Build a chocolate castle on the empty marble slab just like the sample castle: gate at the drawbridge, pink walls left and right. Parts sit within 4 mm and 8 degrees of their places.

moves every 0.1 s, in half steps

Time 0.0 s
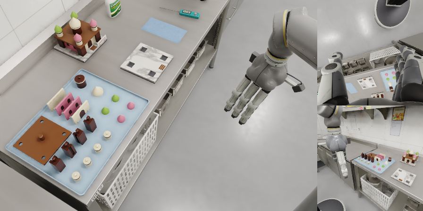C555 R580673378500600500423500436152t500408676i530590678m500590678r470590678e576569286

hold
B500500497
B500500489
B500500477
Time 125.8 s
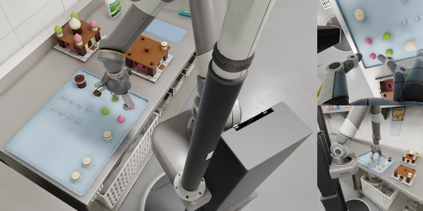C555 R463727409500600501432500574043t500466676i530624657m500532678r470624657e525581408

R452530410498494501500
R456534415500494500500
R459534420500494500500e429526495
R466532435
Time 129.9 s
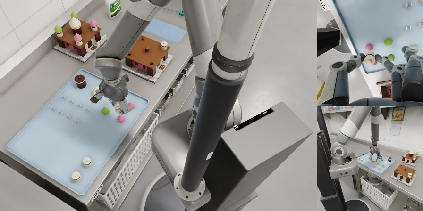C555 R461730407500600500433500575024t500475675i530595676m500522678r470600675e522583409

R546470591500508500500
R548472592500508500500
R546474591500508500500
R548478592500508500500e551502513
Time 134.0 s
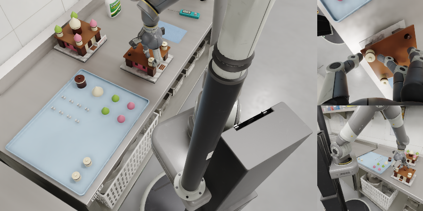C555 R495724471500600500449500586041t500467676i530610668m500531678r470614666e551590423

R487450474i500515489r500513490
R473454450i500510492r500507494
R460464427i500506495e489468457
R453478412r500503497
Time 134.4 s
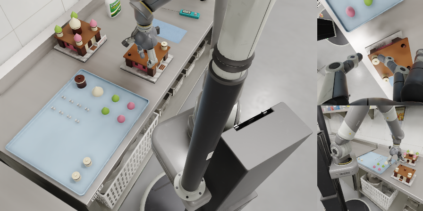C555 R488715458500600501449499586042t500466676i530624657m500532678r470622660e549583414

R451490406i500501499r500503497
R450498404r500504497
R450502404498500501500
R451506403r500502498
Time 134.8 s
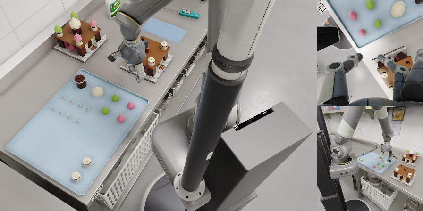C555 R477715437500600501449499586043t500466676i530624657m500532678r470624657e542578406

R451510406e467494488
R451514406
R451516406
R451518406
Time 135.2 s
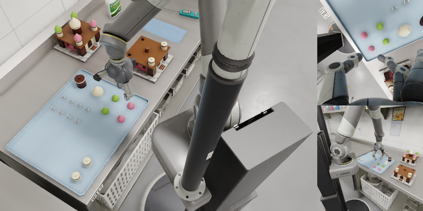C555 R466718416500600501449500586043t500466676i530624657m500532678r470625657e533577403

R451518406
R452520408
R452522408e446514499
R452524408
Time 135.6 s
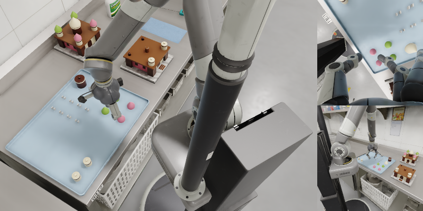C555 R455723396500600500449500586043t500466676i530624657m500532678r470625657e521578401

R452524408
R451526406
R452528408
R452528408
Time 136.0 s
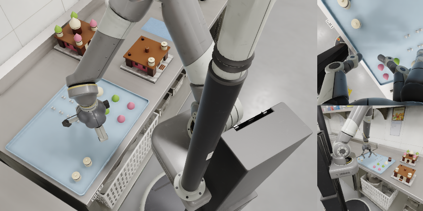C555 R444729375500600500449500586043t500466676i530624657m500532678r470625657e505583398

R454530409
R456532415e430534479
R460534424
R473530447
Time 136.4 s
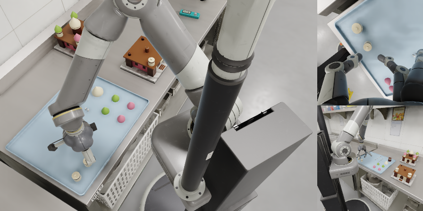C555 R435736357501600500449500586043t500466676i530624657m500532678r470625657e489590393

R485522468
R494512487
hold
hold
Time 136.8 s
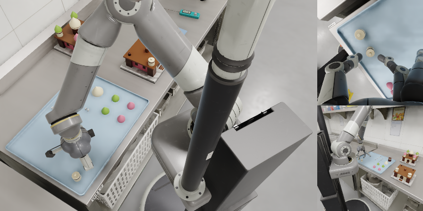C555 R433738355500600500449500586043t500466676i530624657m500532678r470625657e485593390

hold
hold
hold
R500508503
R500520503
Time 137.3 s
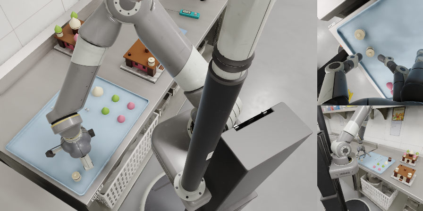C555 R433739355500600500449500586043t500466676i530624657m500532678r470625657e485593391

R500536500
R500546500
R500540500
R500526500500498500500
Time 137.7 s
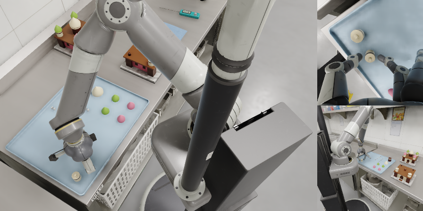C555 R433748355500600500449500586043t500466676i530624657m500532678r470625657e479598390

R500512500
hold
hold
R501498502t500504500m500496500
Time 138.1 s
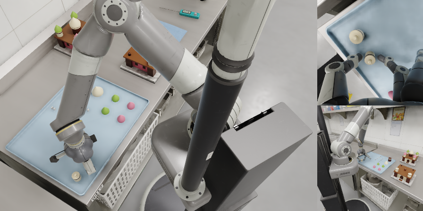C555 R433749355500600500448500585042t500466676i530624657m500532678r470625657e478599390

Rt500511500m500488500
Rt500511500
Rt500503500i500499501m500496499r500499501
Rt500505498i500494505m500493497r500494505
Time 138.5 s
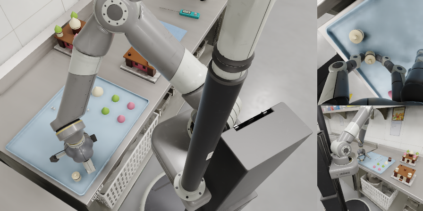C555 R433749355500600500448500585027t500474676i530624658m500524678r470624658e478599390

Rt500507498i500493506m500488496r500493506
Rt500507498i500492506m500489497r500492506
Rt500507498i500492506r500492506
Ri500492506r500492506
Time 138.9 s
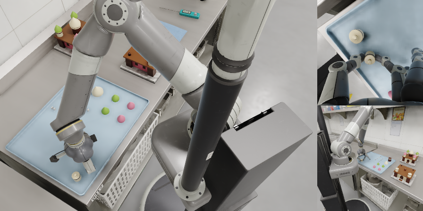C555 R433749355500600500448500585025t500474675i530614665m500522677r470614665e478599390

Ri500492505r500492505
Ri500492505r500492505
R500498500i500492505r500492505
R500488500i500492505r500492505
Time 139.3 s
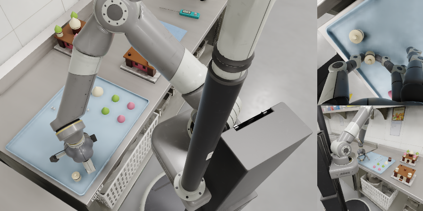C555 R433749355500600500448500585025t500474675i530604672m500522678r470604672e478599390

R501476504i500492504r500492504
R507468522
R512466547i500496502r500496502
R520466573i500497501r500497501
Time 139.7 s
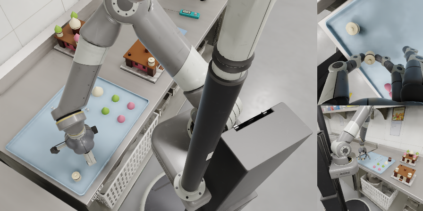C555 R435742362500600500448500585025t500474675i530597675m500522678r470597675e484594392

R524466591e563476550
R525468600e564480552
R527470601e563482544
R525472600e561484538
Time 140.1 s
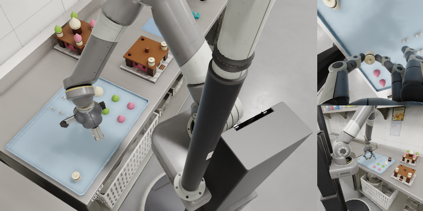C555 R441735384500600500448500585025t500474675i530595676m500522678r470595676e498589402

R525476600500502500500e559488535
R525478603e556492532
R527476601e555494531
R527478601
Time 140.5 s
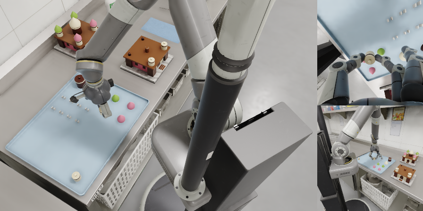C555 R447729406499600500449500586025t500474675i530595676m500522678r470595676e512587410

R527480601
R527480601
R525480603
R525482603
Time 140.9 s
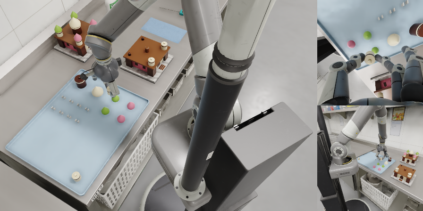C555 R453725429499600500449500586025t500474675i530595676m500522678r470595676e522587415

R527482601
R527482601e534514527
R525484603e531518529
R526486604e525520529
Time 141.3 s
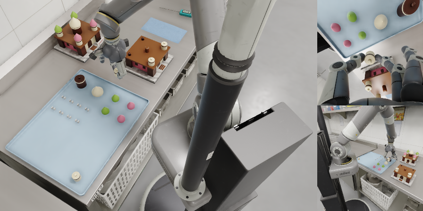C555 R459721452499600499449500586025t500474675i530595676m500522678r470595676e530590421

R526486604e522520528
R528486603e520524528
R527490601e515528529
R524494598e511530530
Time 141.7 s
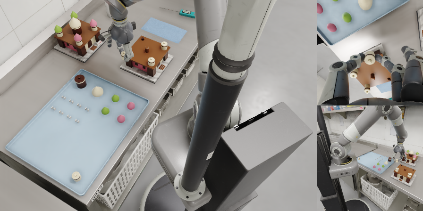C555 R465719474499600499449500586025t500474675i530595676m500522678r470595676e534596428

R521498588e507530528
R517504563e502524522
R510508535e501516514
R503506513
